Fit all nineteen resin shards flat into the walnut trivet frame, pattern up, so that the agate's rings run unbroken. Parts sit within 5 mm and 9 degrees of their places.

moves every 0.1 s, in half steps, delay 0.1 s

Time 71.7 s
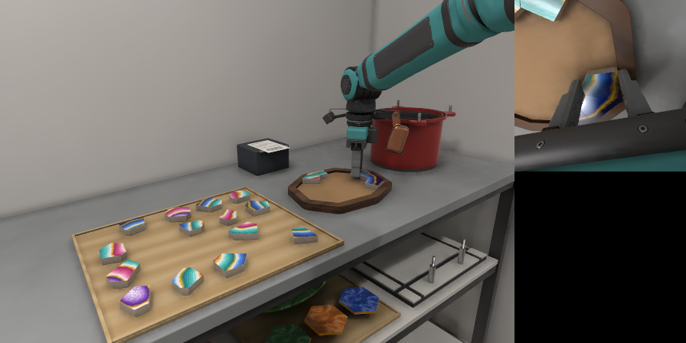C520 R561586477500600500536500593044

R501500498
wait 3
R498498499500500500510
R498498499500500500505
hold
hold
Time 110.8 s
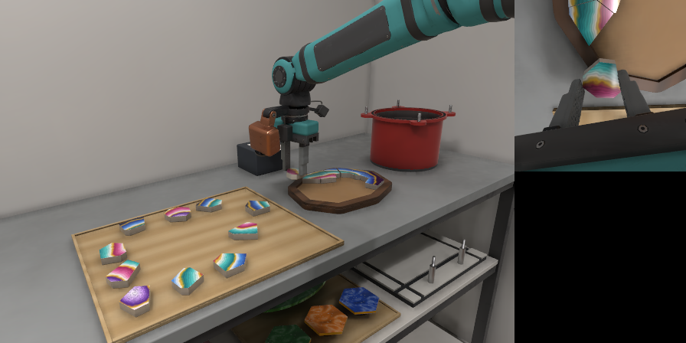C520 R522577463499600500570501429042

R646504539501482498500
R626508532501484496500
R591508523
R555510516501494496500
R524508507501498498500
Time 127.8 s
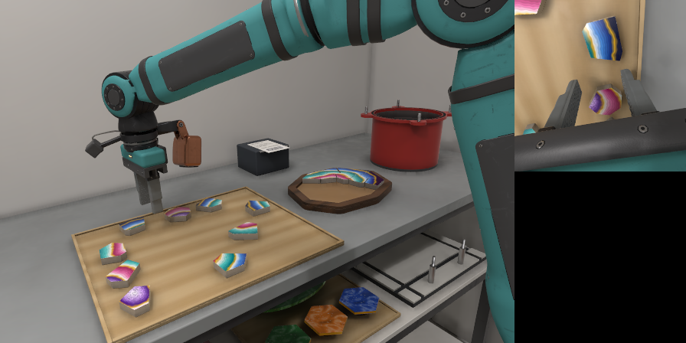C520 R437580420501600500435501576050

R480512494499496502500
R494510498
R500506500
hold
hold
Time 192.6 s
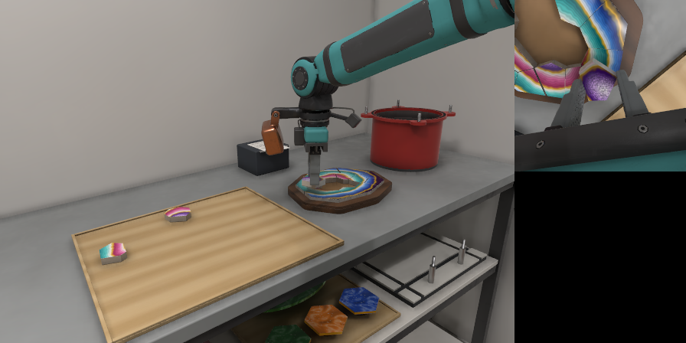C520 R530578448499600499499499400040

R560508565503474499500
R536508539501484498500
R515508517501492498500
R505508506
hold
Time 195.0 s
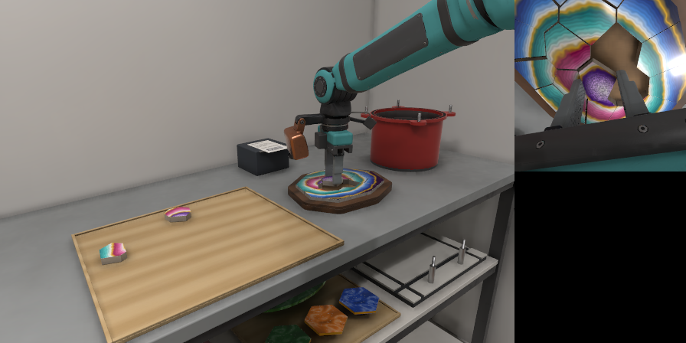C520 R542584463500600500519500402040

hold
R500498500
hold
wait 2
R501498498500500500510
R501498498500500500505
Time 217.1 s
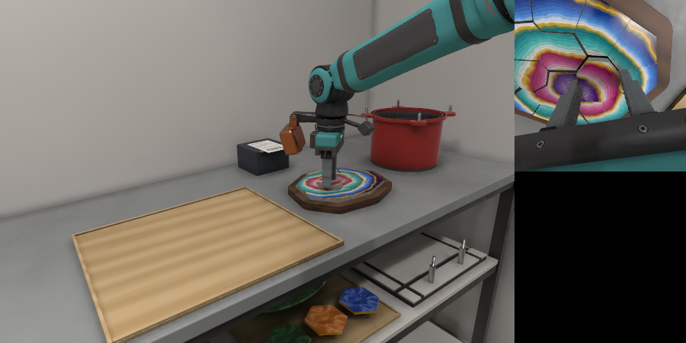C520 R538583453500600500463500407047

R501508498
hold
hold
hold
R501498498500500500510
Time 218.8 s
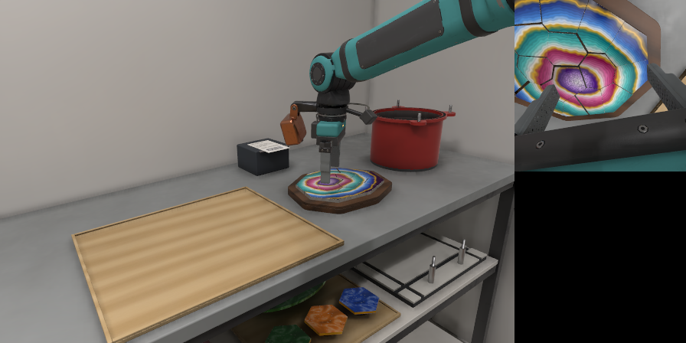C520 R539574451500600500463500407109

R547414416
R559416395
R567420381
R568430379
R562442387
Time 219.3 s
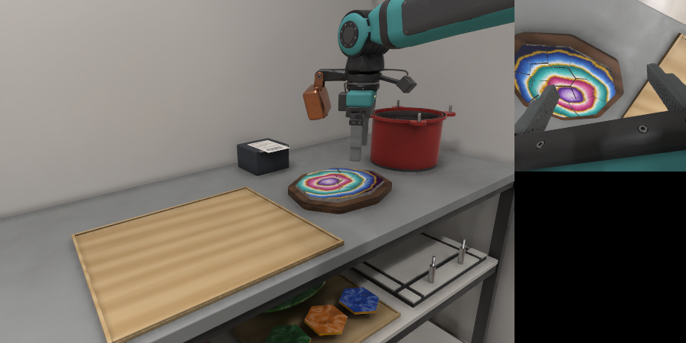C520 R553554428499600501463500407109

R546460418
R529478447
R514490476
R506496492
hold
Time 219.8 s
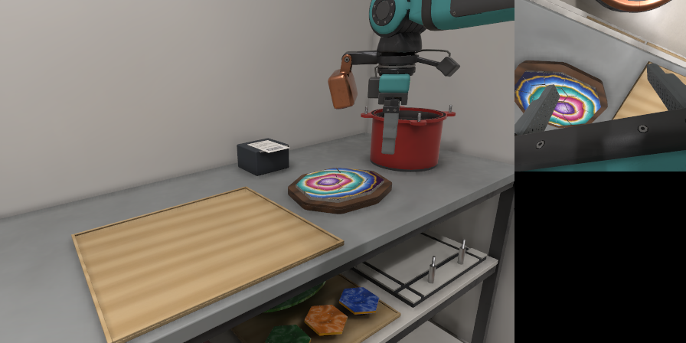C520 R559549416500600500463500407109

hold
hold
hold
hold
hold
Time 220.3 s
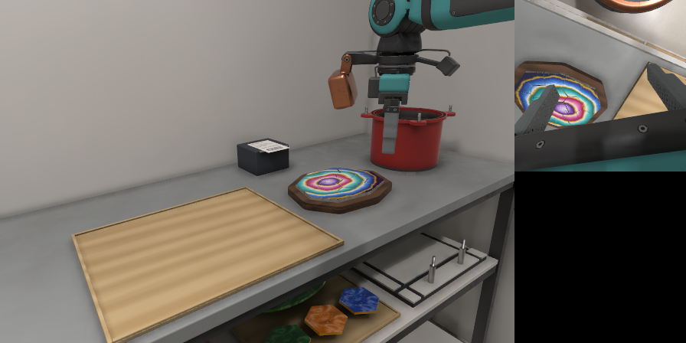C520 R559549416500600500463500407109

hold
hold
hold
hold
hold
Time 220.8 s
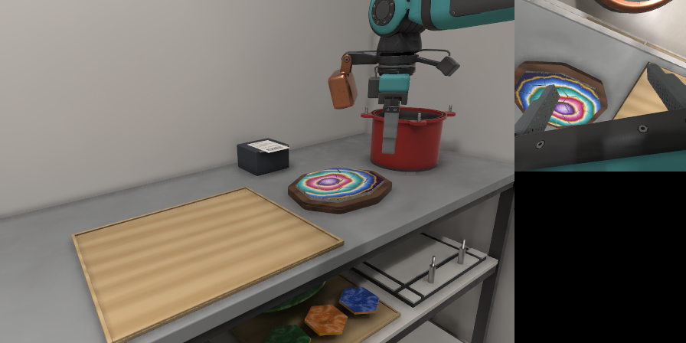C520 R559549416500600500463500407109

done
